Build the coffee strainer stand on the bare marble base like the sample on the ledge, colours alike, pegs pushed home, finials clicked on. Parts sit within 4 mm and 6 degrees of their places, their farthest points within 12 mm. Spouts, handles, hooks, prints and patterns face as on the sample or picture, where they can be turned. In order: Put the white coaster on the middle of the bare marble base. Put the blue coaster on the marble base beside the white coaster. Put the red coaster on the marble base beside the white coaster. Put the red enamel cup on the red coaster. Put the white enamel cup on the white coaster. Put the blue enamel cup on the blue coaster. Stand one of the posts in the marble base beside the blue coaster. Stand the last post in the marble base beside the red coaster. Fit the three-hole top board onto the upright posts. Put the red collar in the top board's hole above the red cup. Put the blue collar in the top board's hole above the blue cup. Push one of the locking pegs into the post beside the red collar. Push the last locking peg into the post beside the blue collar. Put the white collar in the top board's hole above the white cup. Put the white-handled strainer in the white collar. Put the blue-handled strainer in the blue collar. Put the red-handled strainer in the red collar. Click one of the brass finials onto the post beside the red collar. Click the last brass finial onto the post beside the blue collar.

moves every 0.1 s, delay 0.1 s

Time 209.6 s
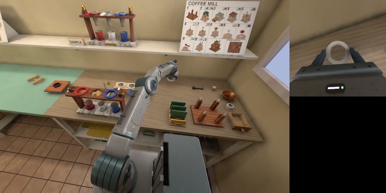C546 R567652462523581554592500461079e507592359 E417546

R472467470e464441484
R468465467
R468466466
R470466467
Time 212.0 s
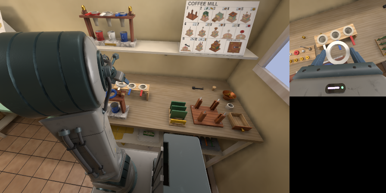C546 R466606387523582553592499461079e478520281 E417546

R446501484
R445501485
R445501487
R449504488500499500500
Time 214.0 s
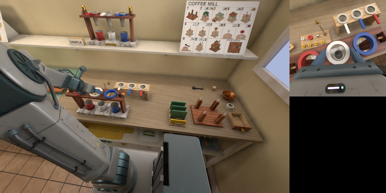C546 R427618377523581554592499461079e450523281 E417546

R500499500500500500510
hold
R499499500
hold
hold
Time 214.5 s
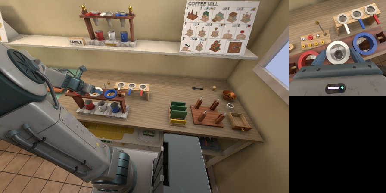C546 R427617377523581554592499461079e451523281 E417546

hold
hold
hold
R498492495
R496484490500501500460
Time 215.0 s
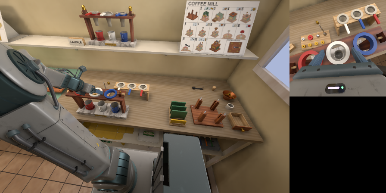C546 R427617377523581554592499461089e451523281 E417546

R496476486500506501460
R498474487500510502461
R502483495501515503500
R507495504501518503500
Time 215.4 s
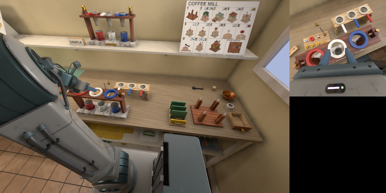C546 R426607372528582551586502449032e457522279 E417546

R508502509501519503500
R509503510501519503500
R510503509501519503500
R509503509501519503500
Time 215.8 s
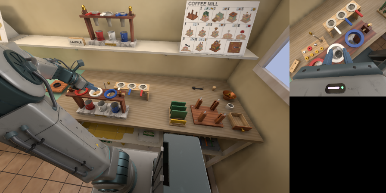C546 R430608376537583542568506427032e447524281 E417546

R509503509501519503500
R509502509501519503500
R509502509501519503500
R508502509501519504500
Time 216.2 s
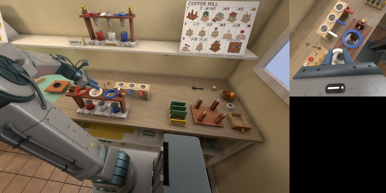C546 R433609379543584533548510413032e440527284 E417546

R509502509502518504500
R509502509502518503500
R508502508501519503500
R507502509501519503500
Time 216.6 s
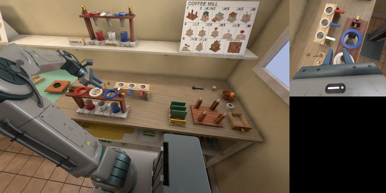C546 R437610383547586520518514403032e432532291 E417546

R508502509501519503500
R508502508501519504500
R507502508501518504500
R508502509501518503500
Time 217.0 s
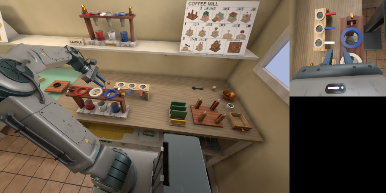C546 R440611386547588510493515401032e428536296 E417546

R508502509501519503500
R507503509501519503500
R507503508501519503500
R507502508501519503500
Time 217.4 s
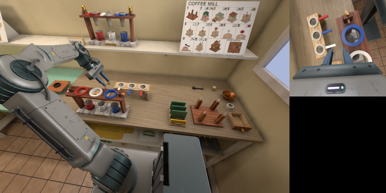C546 R443612391543590497462515409032e425542307 E417546

R507502509502519504500
R507502509502519504500
R507502509501519503500
R506502509501518503500
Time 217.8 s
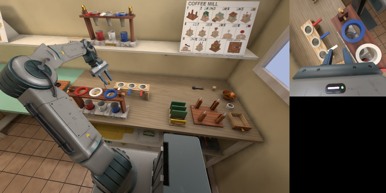C546 R446613394536592487437514424032e425546315 E417546

R506503509501518503500
R506502509501519504500
R506503510501519504500
R506502510501519503500
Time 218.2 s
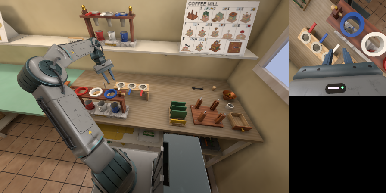C546 R448614398528594480420512442032e427549321 E417546

R505502509501519503500
R505503509502519504500
R506505510502519504500
R506505510501519503500
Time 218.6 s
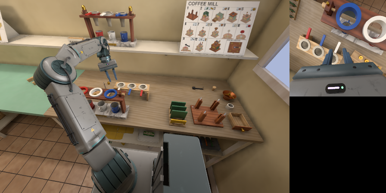C546 R451615402517596476406508467032e430553329 E417546

R506507511501518503500
R506508510501518504500
R506510510501519504500
R505514509501519503500
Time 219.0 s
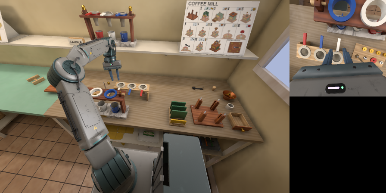C546 R453618407505596474400503494032e434557335 E417546

R503527504501515502500
R502537498501510502500
R500533494501505501500
R499522495
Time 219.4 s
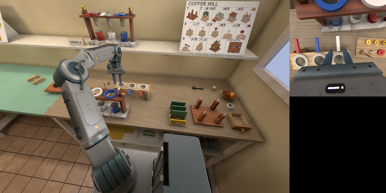C546 R455630408497597474401500514032e434560339 E417546

R499510497
R500504499500500500500
R501500500
hold
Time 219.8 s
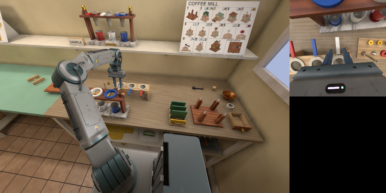C546 R454634407496597475401500514032e433561339 E417546

hold
hold
R499507498
R498515496
R497518496
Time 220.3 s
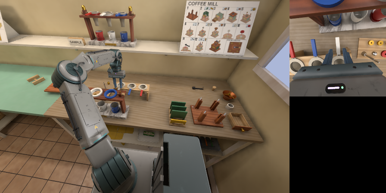C546 R454636406496597475401500514032e433561338 E417546

R498515497
R499509498
hold
hold
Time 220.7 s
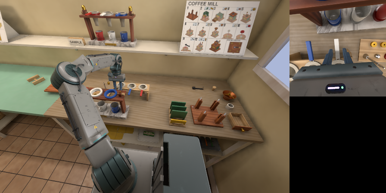C546 R454641405496597475401500514032e431563339 E417546

hold
R500500500500500500478
hold
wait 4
R500494500
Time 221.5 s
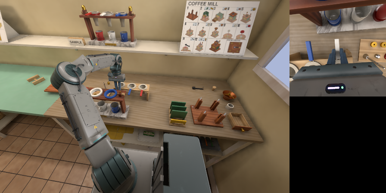C546 R453641405496597475401500514013e431563339 E417546

R500485500500500500497
R500472500500500500497
R500459500
R500451500500499501500
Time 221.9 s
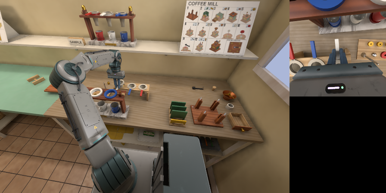C546 R453630405497597475401500514011e433559336 E417546

R500451498500497502500
R499460498500492503500
R498476497500486505500
R498488496500482506500
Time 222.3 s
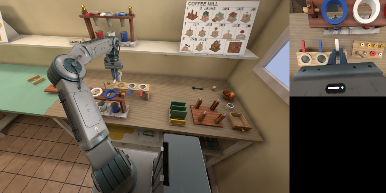C546 R453614405495597475400497506011e436554334 E417546

R498491496500482507500
R498490496500482507500
R498490496500482507500
R498491496500482506500
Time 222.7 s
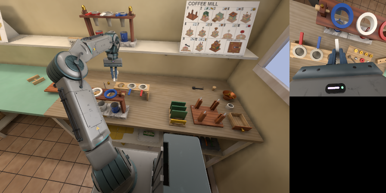C546 R452610402493596473404486475010e440550332 E417546

R498491496500482507500
R498491496500482507500
R498491496500482507500
R498491496501482507500
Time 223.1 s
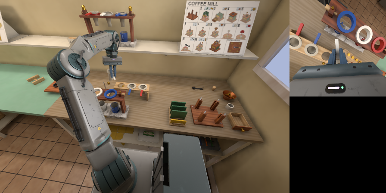C546 R451607401491595471414478454010e442548331 E417546

R498491496501482507500
R498492496500482506500
R497492496500481506500
R497493496501482507500
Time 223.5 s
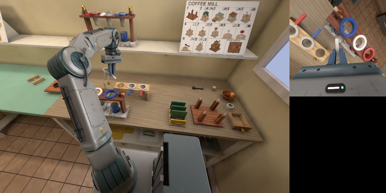C546 R450602399490595469435470430010e446545330 E417546

R497494495501482507500
R498495495501482507500
R497495496501482507500
R497495496502482508500
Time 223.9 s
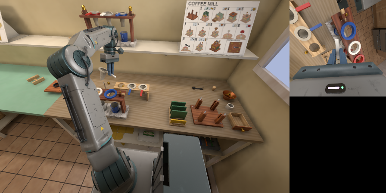C546 R449600397488594468460466415010e448543329 E417546

R497496496502482507500
R497496495501482507500
R497496496501482507500
R497496496502482507500
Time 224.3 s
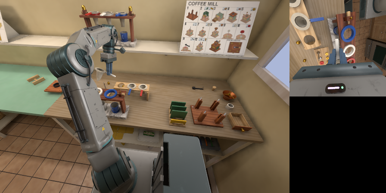C546 R448598395487593467488465407010e450541327 E417546

R497496496502482507500
R496496495501482507500
R497496496501483507500
R497496496502483508500
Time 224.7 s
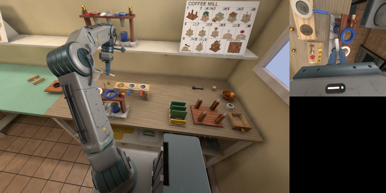C546 R447597394486593466513467406010e451540326 E417546

R497497495502482508500
R497498496502486505500
R498499498501493502500
hold
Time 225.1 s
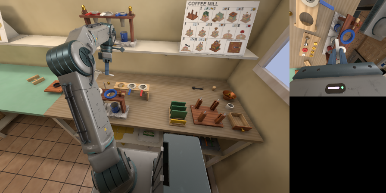C546 R445596392485593466536473411010e453539325 E417546

hold
hold
R499499498501493503500
R497499497502485506500
R497499496502482507500
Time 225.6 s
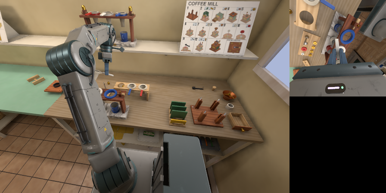C546 R445596392485593465543475414010e453538324 E417546

R496499495502482507500
R496499495502482508500
R497499495502482508500
R497499496502482507500
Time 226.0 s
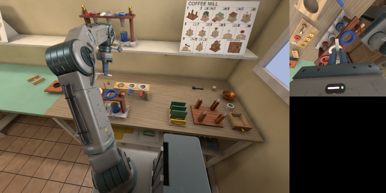C546 R444595390485592464565482426010e454537323 E417546

R496499495502482507500
R496499495503482507500
R497500495503483507500
R496500495502483507500
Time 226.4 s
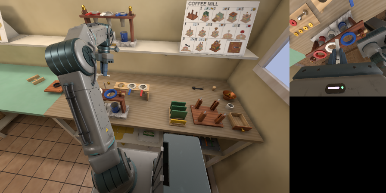C546 R442595388485592464585494448010e456536321 E417546

R496500495502482507500
R496499496503482507500
R497499496503482507500
R497499495502482507500
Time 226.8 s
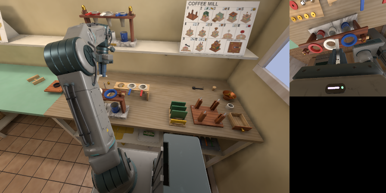C546 R441595386485592463595504469010e457535320 E417546

R496500495502482507500
R496500495503482507500
R496500495503482507500
R497500495503482507500
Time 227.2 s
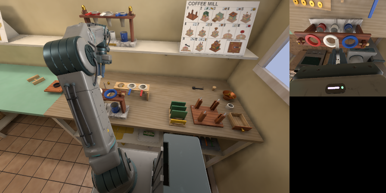C546 R439595384485592463599516499010e458533318 E417546

R497500495502482507500
R496499495502482507500
R496499495503483507500
R496500495503483507500
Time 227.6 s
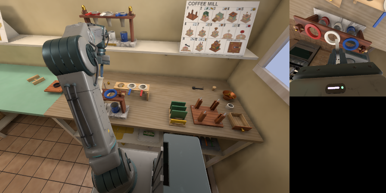C546 R437595382485592462594524523010e459533318 E417546

R497500494503482507500
R496500495503482506500
R496500495503482506500
R496500495503482507500
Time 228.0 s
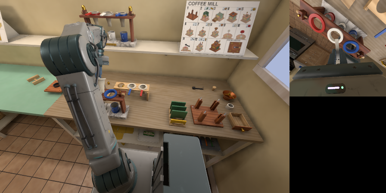C546 R436595379486592463580532550010e460531315 E417546

R497500495502482507500
R497500495502482506500
R496500494503482506500
R496500494503482506500
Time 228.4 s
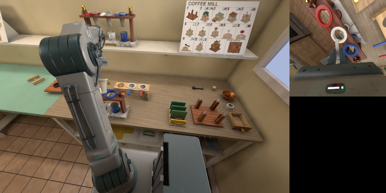C546 R434595377487592463560537571010e461530313 E417546

R497499494503482507500
R497500495503482507500
R497500495503482506500
R496500494503482506500
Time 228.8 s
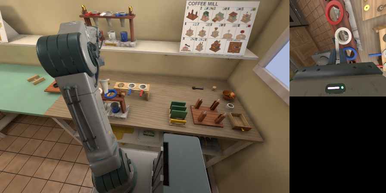C546 R433595375488593464539538584010e462529312 E417546

R496500495503482506500
R497500495503482506500
R497500495502482506500
R497500494502482506500
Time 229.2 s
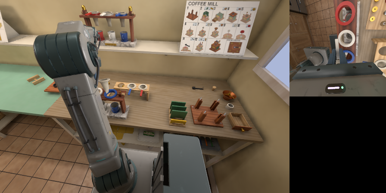C546 R431595373489593465511536593010e462529310 E417546

R497500494503481506500
R496499494503481506500
R496499495503482505500
R497499495503482505500
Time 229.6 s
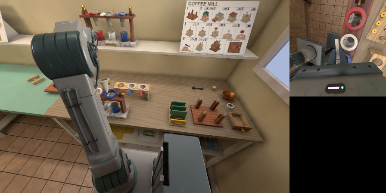C546 R430595371490594466482532593010e463528308 E417546

R497499494503482505500
R497499494502482506500
R496499494502481505500
R497498495502481505500
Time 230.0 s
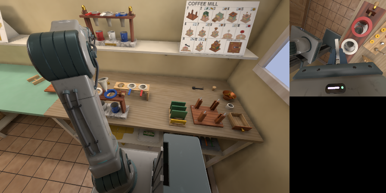C546 R428595368492594467455526586010e464527306 E417546

R497497494503482505500
R498498494503482505500
R497498494502481505500
R497498495502481505500
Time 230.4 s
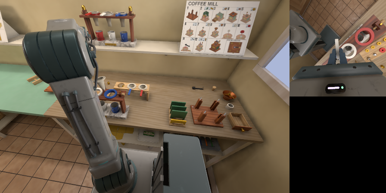C546 R427594366494595469432518571010e464526304 E417546

R497498494503482505500
R497498494503482504500
R497497494503481504500
R496498495502481505500
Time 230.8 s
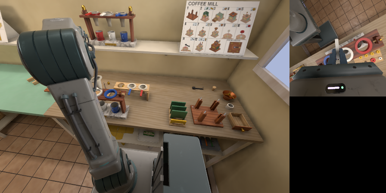C546 R426593363495596471414511550010e465525301 E417546

R497498494502482505500
R497498494502482504500
R497500495502484504500
R498507497502489503500
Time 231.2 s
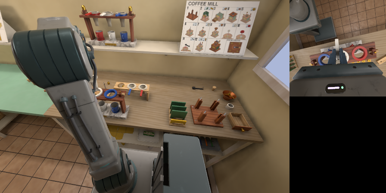C546 R425592361497596473403503525010e465524299 E417546

R500513499501495502500
R500510499
R500504500500500500500
hold
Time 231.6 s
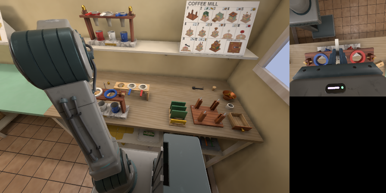C546 R424596360496597475401500514010e465524298 E417546

hold
R500507500
R500515500
R500524500
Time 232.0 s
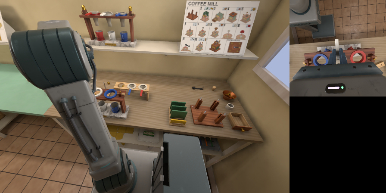C546 R424599360496597475401500514010e465524298 E417546

R500529500
R500530500500499500500
R500527500
R501521500
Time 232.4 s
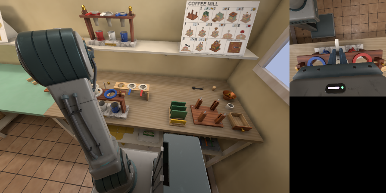C546 R424611360497597474401500513010e464525302 E417546

R501515500
R500511500
R500509500
R500506500
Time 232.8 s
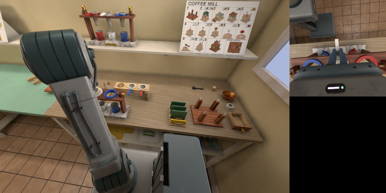C546 R424617360497597475401500513010e464526303 E417546

hold
hold
hold
R500500500500500500518
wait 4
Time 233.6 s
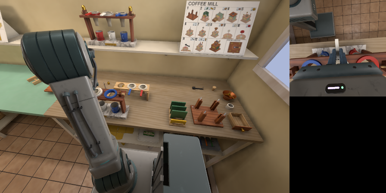C546 R424617360497597475401500514019e463526304 E417546

hold
hold
hold
R500492502
R502482506500500500504
